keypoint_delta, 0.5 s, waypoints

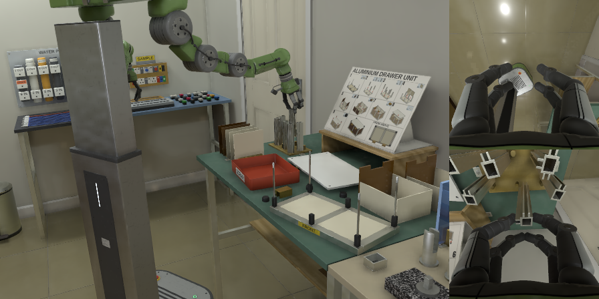R 310 437 1938, 29 95 11, -36 0 93, 20, tips 18 -18 146, 18 18 146, -18 6 142, -18 -5 142. L -510 382 2139, 0 100 0, 93 0 35, 40, tips 18 28 147, 18 -28 147, -18 -28 147, -18 27 146. Base. Camera 621, -2 30 95, 100 6 0

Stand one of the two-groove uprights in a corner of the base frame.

R498417469495500513505500486t500515494i500478491m500492497r500508496 L500500500496500498504500502t500500500i500500500m500500500r500500500 B500500500
